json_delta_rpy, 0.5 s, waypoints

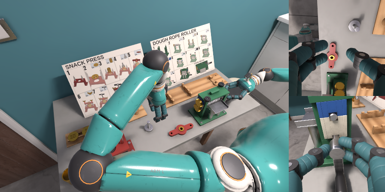R 388 -154 78, 5 97 -25, 100 -6 -4, 12, tips 0 -17 144, 12 11 146, -12 13 147. L 365 283 221, -1 0 -100, 100 0 -1, 28, tips 0 23 145, 12 -22 147, -12 -22 147. Base. Camera 54 446 726, 61 -24 -75, -41 -91 -5

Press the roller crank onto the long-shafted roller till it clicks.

{"right": {"position": {"x": -0.2, "y": 15.6, "z": -0.2}, "rotation": {"roll": -0.1, "pitch": 0.0, "yaw": 0.0}, "grip": 0.00, "thumb": {"thumb_x": 0.0, "thumb_y": 29.0, "thumb_z": -15.1}, "index": {"index_x": 0.0, "index_y": -21.6, "index_z": -10.9}, "middle": {"middle_x": 0.0, "middle_y": -28.0, "middle_z": -15.0}}, "left": {"position": {"x": 0.3, "y": -0.1, "z": -0.3}, "thumb": {"thumb_x": 0.0, "thumb_y": 0.6, "thumb_z": 0.0}, "index": {"index_x": 0.0, "index_y": -0.1, "index_z": 0.0}, "middle": {"middle_x": 0.0, "middle_y": -0.6, "middle_z": 0.0}}, "base": {"forward": 0.0, "left": 0.1, "turn_left": 0.0}}
